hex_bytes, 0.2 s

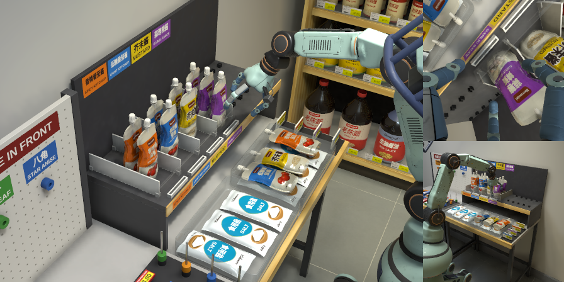R 125 944 1474, -49 86 12, -84 -51 20, 100, tips 0 -58 147, 50 29 147, -50 29 147. Base. Camera 1214, 3 60 80, 100 -4 0

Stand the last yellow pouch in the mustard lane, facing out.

7FB7F27EF8008008004AD800800800800800800800800800800800800
